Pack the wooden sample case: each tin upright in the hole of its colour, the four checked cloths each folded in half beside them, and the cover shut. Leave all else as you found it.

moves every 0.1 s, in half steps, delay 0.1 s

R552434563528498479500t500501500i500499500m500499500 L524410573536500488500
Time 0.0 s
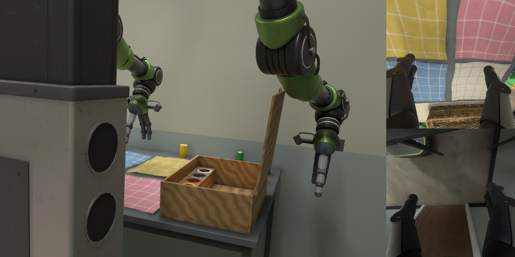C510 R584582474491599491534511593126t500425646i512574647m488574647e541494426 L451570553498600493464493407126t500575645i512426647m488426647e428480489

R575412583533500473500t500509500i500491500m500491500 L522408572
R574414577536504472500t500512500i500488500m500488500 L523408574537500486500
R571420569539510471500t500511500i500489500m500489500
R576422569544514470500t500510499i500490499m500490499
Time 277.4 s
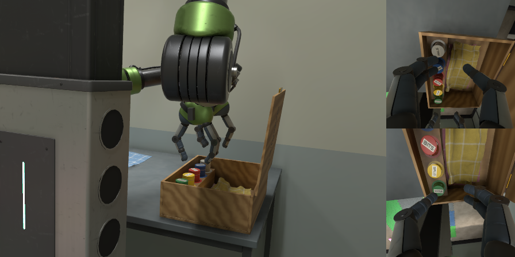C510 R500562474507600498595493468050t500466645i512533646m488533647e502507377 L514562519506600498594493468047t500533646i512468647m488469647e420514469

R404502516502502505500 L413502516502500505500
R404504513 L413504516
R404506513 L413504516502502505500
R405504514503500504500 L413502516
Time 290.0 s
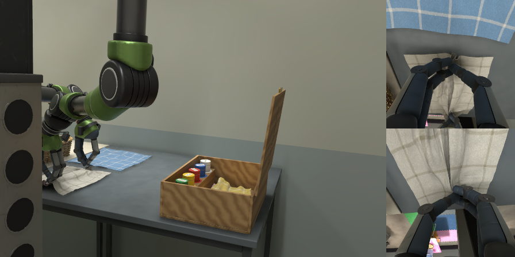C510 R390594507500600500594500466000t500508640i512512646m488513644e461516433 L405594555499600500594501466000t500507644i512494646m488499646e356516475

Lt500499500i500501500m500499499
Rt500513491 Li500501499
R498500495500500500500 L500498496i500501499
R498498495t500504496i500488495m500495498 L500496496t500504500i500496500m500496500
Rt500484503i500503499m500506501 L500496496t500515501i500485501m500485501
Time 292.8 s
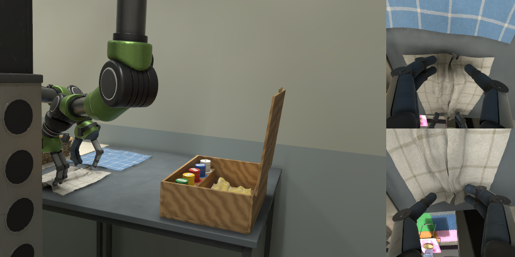C510 R390596507499600500594500466054t500464645i512535646m488534646e460516433 L405596554498600500594501466053t500536645i512466647m488465647e357516476

R498514495 L499516497
R497510496499500497500 L500514496
R497506496
hold
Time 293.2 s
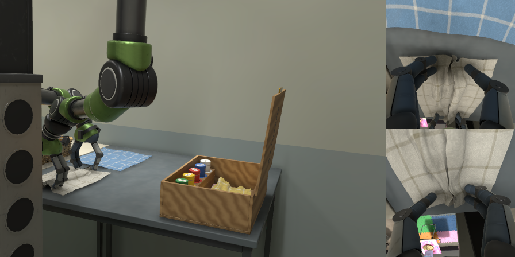C510 R390598507500600500594500466054t500464645i512535646m488534646e460516434 L405598555499600500594501466053t500536645i512466647m488465647e357516476

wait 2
R498506495 L499506497
R498510495 L499510497
R497512496 L499512497
R497512496 L500512496
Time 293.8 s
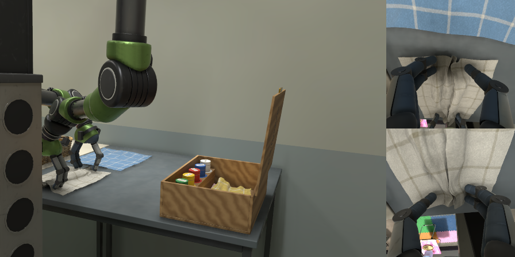C510 R391599507501600500594499466054t500464645i512535646m488534646e460516434 L405599555499600500594501466053t500536645i512466647m488465647e357516477

hold
R498506495
hold
hold
R497506496t500490500i500510500m500510500 L497506496t500510500i500491500m500492500
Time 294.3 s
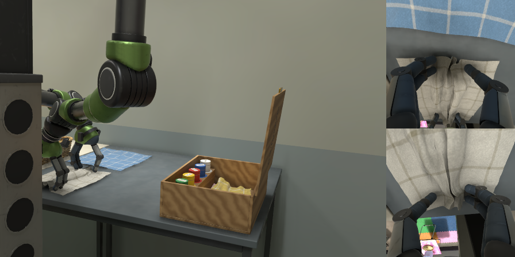C510 R390599507500600500594500466054t500464645i512535646m488535646e459516434 L405599555499600500594501466053t500535645i512465647m488465647e357516477

Rt500479500i500521500m500521500 L495506497t500521500i500480500m500484500
R496506495t500470499i500530499m500531499 Lt500524500i500478499
Rt500476498i500528498m500529498 L495506497t500521499i500481499m500490500
R498506495t500493500i500521497m500523497 L497506498t500514499i500491499
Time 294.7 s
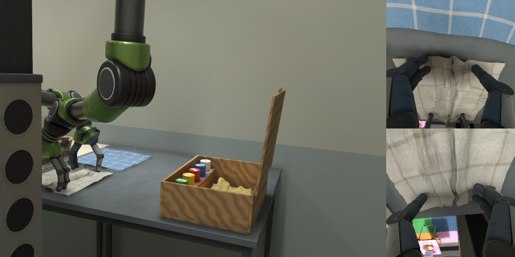C510 R390600508501600500594499466106t500437645i512561646m488560646e459516435 L405600555499600500594501466090t500555645i512445646m488452647e357516477

R498504495t500503500i500504499 L497504498t500508499i500502500
R496502495t500509502i500491502m500493502 L495504497t500494501i500507501m500503500
Rt500519502i500481503m500478503 L494504499t500480501i500514501m500511499
R495504497t500502500i500494501m500493502 L494504499t500469500i500519501m500518499
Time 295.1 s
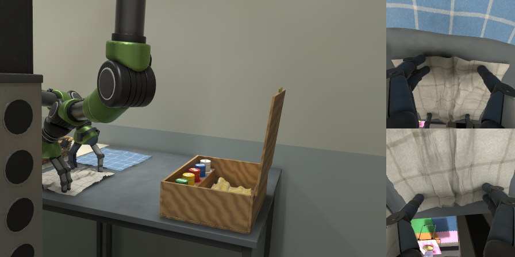C510 R390600508500600500594500466102t500443646i512560647m488562646e459516435 L404600555499600500594501466088t500556645i512448647m488455647e357516477

R495504497t500501500i500498501m500498501 L494504499t500470498i500519499m500519498
Rt500509500i500492501m500492501 L493506496t500480498i500515499m500513499
R495506497t500516500i500487501m500487501 L493506496t500488498i500512498m500511499
Rt500511500i500491500m500491500 Li500510499m500508500
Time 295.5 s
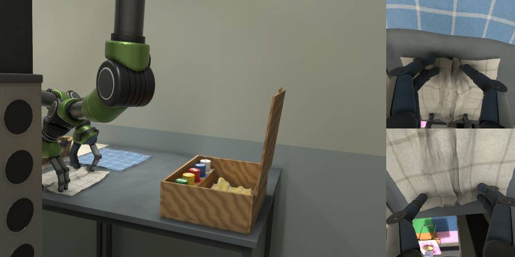C510 R389599508501600500594499466089t500450646i512555647m488556647e458516435 L403600555499600500594501466042t500529644i512465646m488474645e357516477

R496506495t500506500i500493500m500493500 L497504496t500498500
R496506495t500503500i500494500m500494500
R496506495t500502500i500495500m500495500 Lt500500501i500502501m500501501
R495506497i500496500m500496500 Lm500500501
R493506496t500501500 Lt500501501i500500501
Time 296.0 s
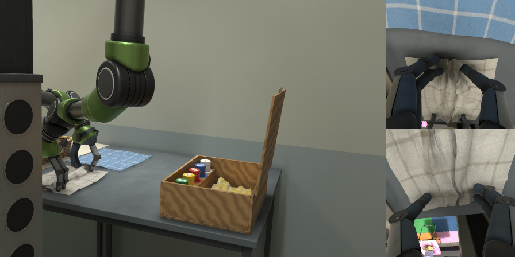C510 R389599508501600500594499466080t500454646i512550647m488552647e458516436 L403600555499600500594501466035t500527644i512472646m488479646e357516477

hold
R496506495
hold
Rt500499500m500498500
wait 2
Lt500501501
R496504495i500498500 L499504497
hold
R496502495 L499502497
hold
Ri500498500
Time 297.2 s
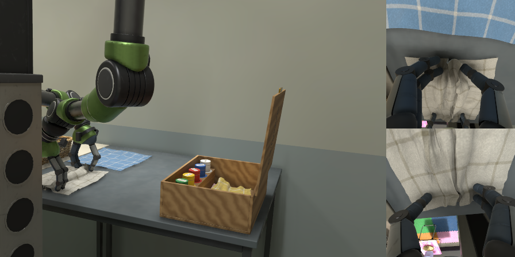C510 R388599508501600500594499466079t500455645i512550647m488551646e458516436 L403599555499600500594501466035t500528645i512472647m488479646e357516477

L499504497502500501500
Ri500498500
Rm500498500
hold
hold
Ri500498500
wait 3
Rt500498500i500501500m500500501 L499502497t500503500i500498500m500498501
R497500496t500490501i500508501m500507501 Lt500511501i500490501m500487502
Rt500481500i500516500m500514500 Lt500520501i500481501m500476501
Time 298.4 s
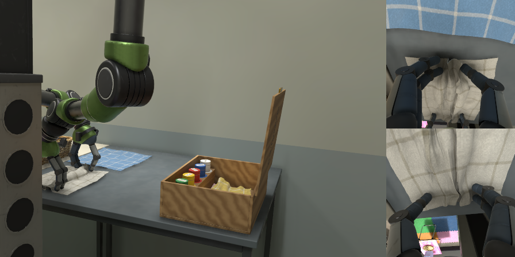C510 R388599508501600500594499466079t500454646i512548647m488551647e458516436 L403599555498600501594502466037t500529645i512471647m488478647e357516477

Rt500481500i500517500m500515500 L500502496t500521500i500480499m500475499
Rt500487499m500512499 Lt500519499i500487499m500478498
Rm500505499 Lt500514499m500489499
Lt500509499m500497500
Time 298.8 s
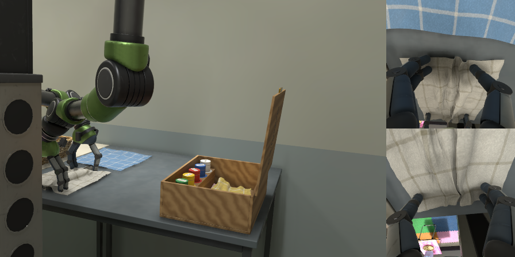C510 R388599508501600500594499466116t500434646i512566647m488567647e458516436 L403599555498600501594502466083t500551645i512452647m488451646e357516477

Lt500501500i500499500
R498502495 Lt500496500
hold
hold
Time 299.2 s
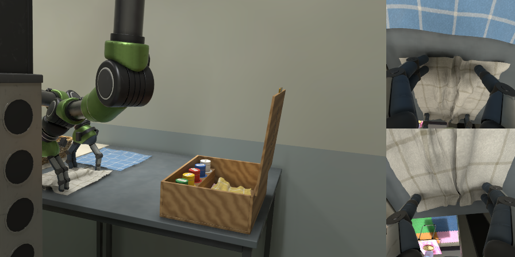C510 R388599508501600500594499466117t500432645i512567647m488567646e458516436 L403599555498600501594502466086t500553645i512451647m488450647e357516477

hold
R498498495 L499498497
R498494495 L499494497
R500486496 L500488496
R503482495 L501484494
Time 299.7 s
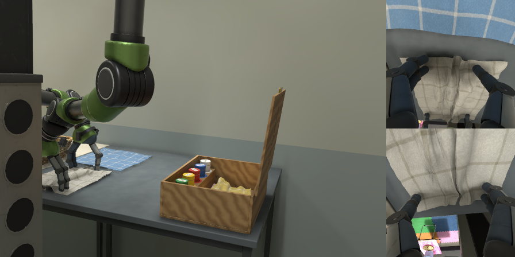C510 R388598508500600500594499466117t500432645i512567647m488567646e458516435 L403598555498600501594502466085t500552645i512451647m488450647e357516476

R506480494 L504482493
R508482493 L504482493
R508486493 L505486491
R506488494 L504490493
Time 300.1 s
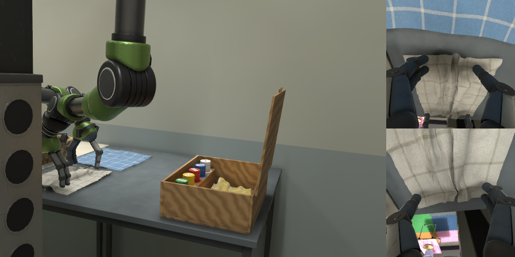C510 R389595508501600500594499466117t500432645i512567647m488567646e460516434 L404595555498600501594502466085t500552645i512451647m488450647e356516475

hold
hold
L500502496
R498502495
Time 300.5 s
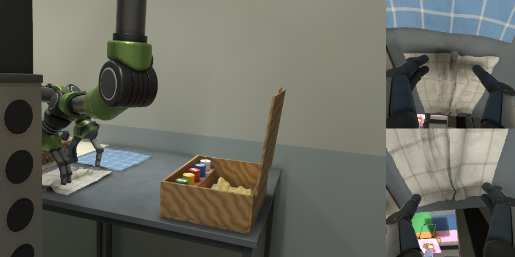C510 R390594508501600500594499466117t500432645i512567647m488567646e460516433 L404594555498600501594502466085t500552645i512451647m488450647e356516475

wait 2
R498502495t500509500i500493499m500491500 Lt500491500i500508500m500508500
Rt500512500i500489499m500487500 Lt500487500i500512500m500512500
R498502495t500512500i500489500m500487500 Lt500487500i500512500m500512500
Rt500511500i500488500m500487500 Lt500488500i500512500m500512500
Rt500512500i500487500m500487500 Lt500499500i500501500m500501500
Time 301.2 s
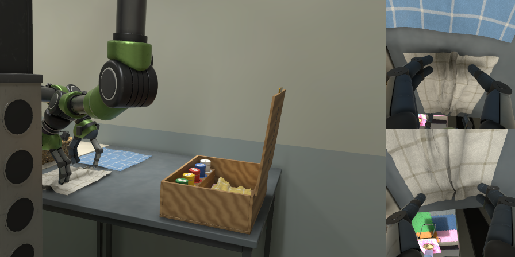C510 R390594508501600500594499466093t500445646i512556647m488554646e460516433 L404594555498600501594502466060t500539645i512462647m488461647e356516475

R498502495t500512500i500488500m500487500 Lt500492499i500506499m500506499
Rt500512500i500488500m500488500 Lt500497500i500504500m500504500
Rt500512500i500488500m500488500 Lt500495500i500505500m500505500
Rt500512500i500488500m500488500 Li500502500m500502500
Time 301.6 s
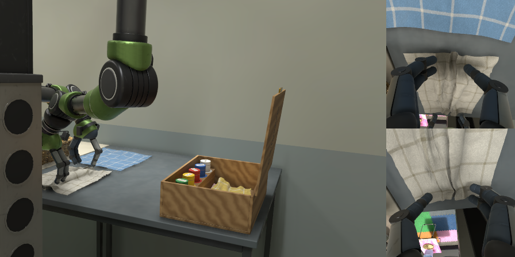C510 R390594508501600500594499466063t500459646i512541647m488539646e460516433 L404594555498600501594502466048t500533645i512468646m488467646e356516475

Rt500507500i500493500m500494500 Lt500488497i500509498m500509498
Rt500507498i500495499m500495499 Lt500499500i500501500m500502500
Rt500503500i500497500m500497500 Lt500495499i500505499m500505499
Rt500506499i500496500m500496500 Lt500505502i500497501m500498501
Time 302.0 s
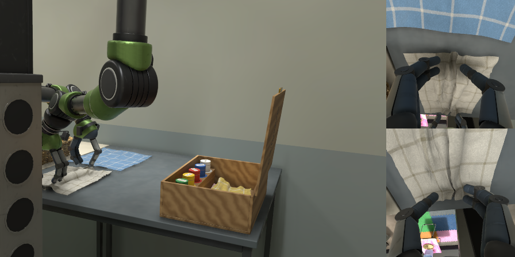C510 R390594508501600500594499466044t500470645i512531646m488530646e460516433 L404594555498600501594502466037t500527644i512473646m488472646e356516475

Rt500514497i500489498m500489498
Rt500502500i500498500m500499500
Rt500496502
R498502495t500493502i500503501 L500502496
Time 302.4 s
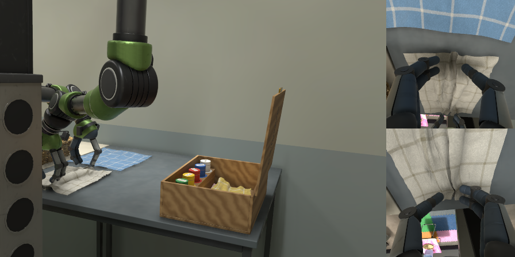C510 R390594508501600500594499466031t500477644i512525646m488524646e460516433 L404594555498600501594502466042t500530646i512471646m488471646e356516475

R500502496m500502501
R501502494 L502502497
hold
R501502494 L502502497
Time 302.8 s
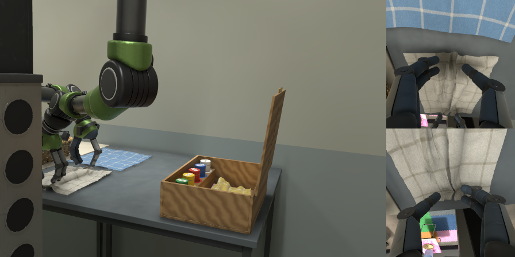C510 R391594508501600500594499466039t500472646i512527646m488528647e460516433 L405594554498600501594502466043t500531646i512471647m488471647e356516475

hold
R501502494
R501502494 L500502496
hold
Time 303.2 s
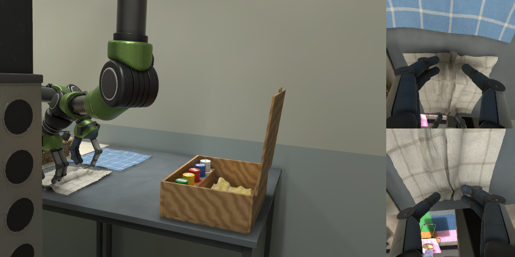C510 R391594507501600500594499466039t500472646i512527646m488528647e461516433 L405594555498600501594502466043t500531646i512471647m488471647e356516475

R501502494
L500502496
R501502494 L503502495
hold
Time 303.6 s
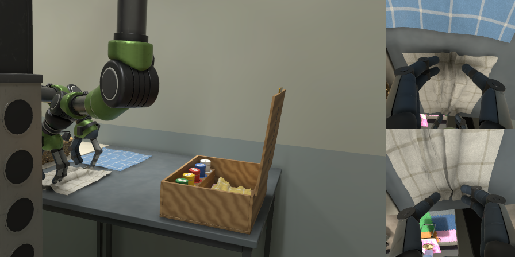C510 R392594507501600500594499466039t500472646i512527646m488528647e461516432 L405594554498600501594502466043t500531646i512471647m488471647e356516475

R500502496
R500502496
hold
R501502494 L500502496
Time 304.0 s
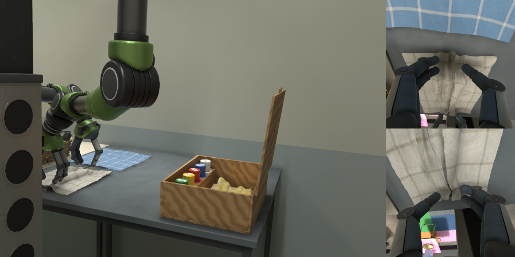C510 R392594507501600500594499466039t500472646i512527646m488528647e461516432 L405594554498600501594502466043t500531646i512471647m488471647e356516475

hold
R501500494
L502502497
R501502494
